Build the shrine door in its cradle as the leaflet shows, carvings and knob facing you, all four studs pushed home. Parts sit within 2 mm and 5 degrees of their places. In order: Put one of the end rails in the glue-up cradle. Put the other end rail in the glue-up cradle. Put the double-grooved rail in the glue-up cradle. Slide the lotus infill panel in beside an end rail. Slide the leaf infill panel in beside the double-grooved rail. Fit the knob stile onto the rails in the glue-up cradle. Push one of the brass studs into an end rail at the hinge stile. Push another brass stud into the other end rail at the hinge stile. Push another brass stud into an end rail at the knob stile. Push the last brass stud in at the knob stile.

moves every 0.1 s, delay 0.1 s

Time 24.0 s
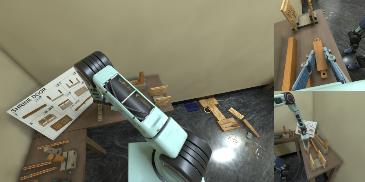C553 R490690351569571514520499402029e466559314

R487484508501511515500
R483483510502511515500
R481483513503510515500
R480484514504509515500
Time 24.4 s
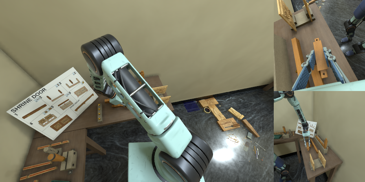C553 R485682354555583506505504400029e475548317

R481484514504509515500
R481485514504510515500
R482487514504509515500
R482488515505509516500
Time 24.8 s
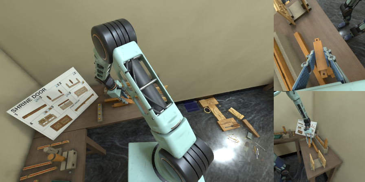C553 R476675360536593505489510401029e484538318

R483488514505509515500
R483489514505510515500
R483490513505510515500
R484490513505510515500
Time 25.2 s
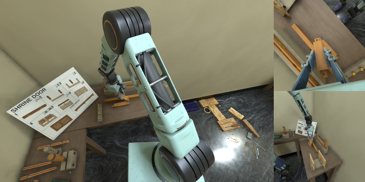C553 R469670366515599509472513405029e493532318

R484490513505510515500
R484492512505510515500
R484492512506510514500
R485492511506511514500
